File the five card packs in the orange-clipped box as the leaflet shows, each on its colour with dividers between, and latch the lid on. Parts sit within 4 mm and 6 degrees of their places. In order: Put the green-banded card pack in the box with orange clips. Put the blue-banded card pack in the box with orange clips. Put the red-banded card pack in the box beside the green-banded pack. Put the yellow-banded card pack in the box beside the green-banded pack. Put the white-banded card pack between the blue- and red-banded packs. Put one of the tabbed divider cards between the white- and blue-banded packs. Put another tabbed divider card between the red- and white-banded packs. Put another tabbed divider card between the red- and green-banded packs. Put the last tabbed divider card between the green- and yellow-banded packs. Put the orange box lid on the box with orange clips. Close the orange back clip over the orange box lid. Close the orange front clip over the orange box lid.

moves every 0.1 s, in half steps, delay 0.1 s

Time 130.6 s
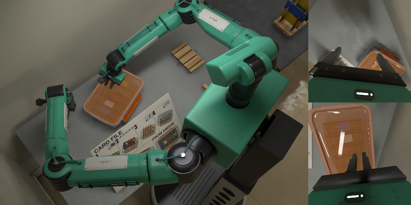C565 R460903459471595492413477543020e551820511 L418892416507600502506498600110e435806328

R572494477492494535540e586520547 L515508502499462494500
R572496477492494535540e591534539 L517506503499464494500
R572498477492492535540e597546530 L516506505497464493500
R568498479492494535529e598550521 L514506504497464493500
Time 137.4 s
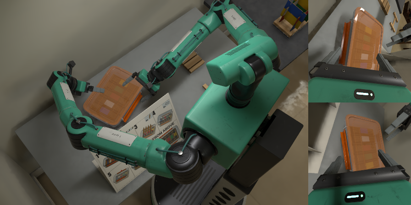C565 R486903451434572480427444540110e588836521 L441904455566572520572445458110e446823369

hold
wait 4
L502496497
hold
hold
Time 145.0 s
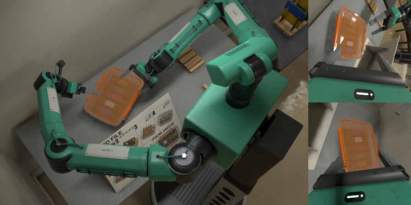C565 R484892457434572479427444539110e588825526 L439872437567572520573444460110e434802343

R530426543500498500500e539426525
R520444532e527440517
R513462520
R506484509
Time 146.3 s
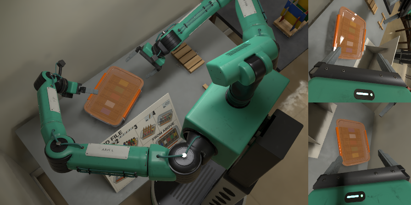C565 R490874467434572478426444539110e598808532 L439872437567572520573444460110e434802343

done
